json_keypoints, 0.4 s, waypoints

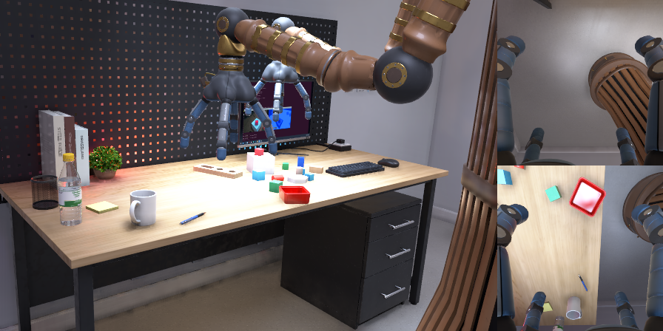R 486 -555 1079, 0 -1 -100, 3 100 -1, 191, tips 0 -105 179, 105 0 179, 0 105 179, -105 0 179. L 587 -28 1057, 0 0 -100, 0 -100 0, 195, tips 0 110 179, 110 0 179, 0 -110 179, -110 0 179. Camera 434 1102 1279, 9 -97 -23, -99 -10 5
{"right": {"points": [486.1, -554.4, 1199.2, 482.7, -660.5, 1080.0, 489.2, -450.0, 1078.4], "thumb": [0.0, -105.2, 179.2], "index": [105.0, 0.0, 179.3], "middle": [0.0, 105.0, 179.3], "ring": [-105.0, 0.0, 179.3]}, "left": {"points": [587.4, -28.7, 1177.4, 587.2, -136.2, 1057.2, 587.1, 79.2, 1057.7], "thumb": [0.0, 109.8, 178.8], "index": [109.9, 0.0, 178.8], "middle": [0.0, -109.8, 178.8], "ring": [-109.8, 0.0, 178.8]}}

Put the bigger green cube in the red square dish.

{"right": {"points": [482.7, -569.1, 1170.0, 466.9, -664.4, 1054.9, 499.0, -486.6, 1045.4], "thumb": [0.0, -92.3, 179.1], "index": [86.0, 0.0, 179.3], "middle": [0.0, 86.0, 179.3], "ring": [-86.0, 0.0, 179.3]}, "left": {"points": [587.3, -28.7, 1177.5, 587.2, -136.3, 1057.3, 587.1, 79.1, 1057.6]}}
